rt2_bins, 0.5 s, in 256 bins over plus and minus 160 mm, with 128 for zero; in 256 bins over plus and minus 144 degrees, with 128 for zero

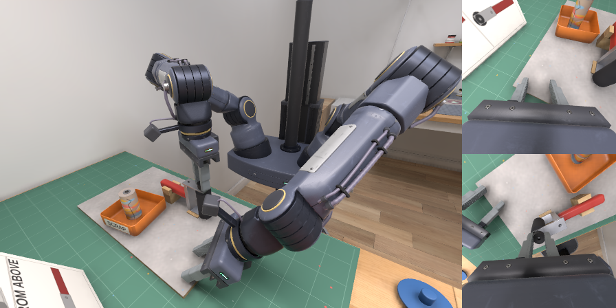R 499 -63 112, 0 0 -100, -45 -89 0, 22. L 627 6 23, 22 -72 -66, -96 -29 0, 44. Base. Camera 814 218 396, -76 -47 -45, -51 86 -4

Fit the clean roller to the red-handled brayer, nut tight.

0 128 128 128 128 128 72 254 128 128 128 128 128 128 153 128 128 128
